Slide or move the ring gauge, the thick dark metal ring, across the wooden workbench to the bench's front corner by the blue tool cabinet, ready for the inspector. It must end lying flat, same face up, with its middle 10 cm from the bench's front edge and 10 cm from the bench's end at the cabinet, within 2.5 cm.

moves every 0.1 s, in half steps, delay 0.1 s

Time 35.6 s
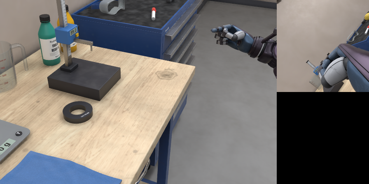C534 R558594465407482469471484594000t520540569i514545606m505537566r491534557l481533551e624642403

R473506492505502493500t498498499i500498499
R455512487509502486500i500497499
R438518484513504482500
R420526479518504478500
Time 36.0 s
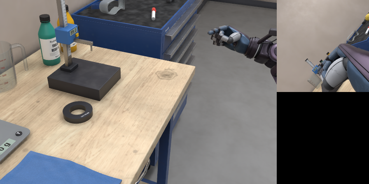C534 R553595464406488469471482594000t518537568i514541605m505537562r491534556l481533551e624642403

R406530475519504474500
R399532471522504471500
R396534471524506470500e443510515
R396534471524506470500e429512509
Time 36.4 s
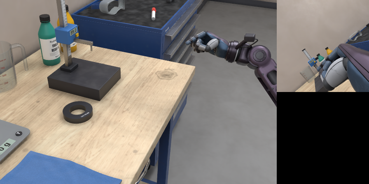C534 R533603459405511472470474592000t518537568i514540605m505537562r491534556l481533551e615643407

R395532472522504468500e419510507
R394530471521504467500e414506504
R396530471521506467500e409504499
R395530469521506467500
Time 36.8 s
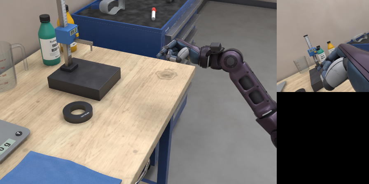C534 R514609454408532478467467588000t518537568i514540605m505537562r491534556l481533551e602644408

R396528468521506467500
R396526468521506467500e420486508
R401526469520506468500e426480514
R403528472518506467500e428472520
